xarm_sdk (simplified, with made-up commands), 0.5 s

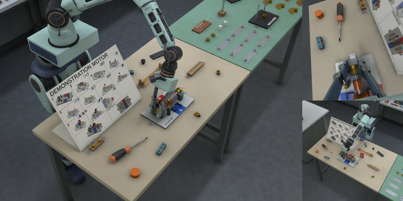R 571 28 61, 0 -43 -90, -100 0 0, 29. Base. Camera 1276 -914 1301, -43 56 -71, 79 61 0
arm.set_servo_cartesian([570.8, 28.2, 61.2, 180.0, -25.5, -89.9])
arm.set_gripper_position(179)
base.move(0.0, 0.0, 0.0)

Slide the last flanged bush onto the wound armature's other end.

arm.set_servo_cartesian([570.8, 28.4, 61.2, 180.0, -25.4, -89.9])
arm.set_gripper_position(456)
